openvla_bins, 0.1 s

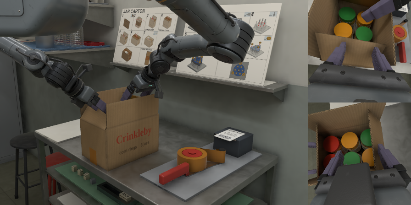R -79 -17 1182, -47 60 65, 70 -19 69, 94. L -191 21 1092, 54 52 66, 68 20 -71, 70. Base. Camera 525, 1 -97 -26

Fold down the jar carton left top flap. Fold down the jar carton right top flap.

126 131 126 122 131 121 255 131 132 132 128 128 128 189 128 128 128
